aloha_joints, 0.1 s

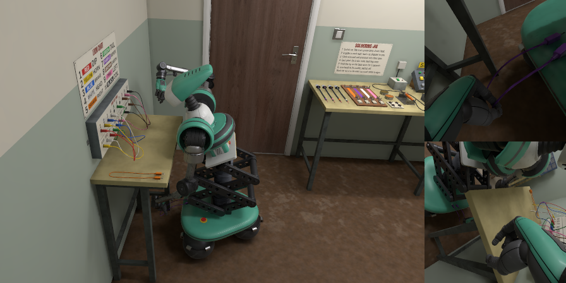R joints 77 103 -27 118 143 -92 -96, 408 -315 879, 31 7 -95, -45 89 -9, 10, tips 15 29 124, 15 65 125, 7 44 74, -10 40 66, -21 39 60. L joints 29 9 -35 54 59 -49 -76, 338 38 210, -27 1 -96, -19 98 7, 0, tips 14 -41 125, 16 -52 126, 7 -44 69, -9 -40 61, -21 -40 55. Torso joints 41. Base. Camera 35 1625 1768, 1 -85 -52, -100 -3 4
[0.507, 0.155, -0.620, 0.939, 1.024, -0.863, -1.326, 0.00, 0.014, -0.041, 0.125, 0.016, -0.052, 0.126, 0.007, -0.044, 0.069, -0.009, -0.040, 0.061, -0.021, -0.040, 0.055, 1.344, 1.805, -0.475, 2.064, 2.500, -1.607, -1.670, 0.11, 0.015, 0.029, 0.124, 0.015, 0.065, 0.125, 0.007, 0.044, 0.074, -0.010, 0.040, 0.066, -0.021, 0.039, 0.060, 0.041, 0.000, 0.000, 0.000]

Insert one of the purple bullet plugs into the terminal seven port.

[0.468, 0.197, -0.625, 1.040, 1.001, -0.879, -1.290, 0.00, 0.015, -0.048, 0.122, 0.017, -0.047, 0.124, 0.007, -0.044, 0.068, -0.010, -0.041, 0.061, -0.021, -0.040, 0.055, 1.344, 1.805, -0.475, 2.065, 2.500, -1.607, -1.670, 0.11, 0.015, 0.029, 0.124, 0.015, 0.065, 0.125, 0.007, 0.044, 0.074, -0.010, 0.040, 0.066, -0.022, 0.039, 0.060, 0.041, 0.000, 0.000, 0.000]
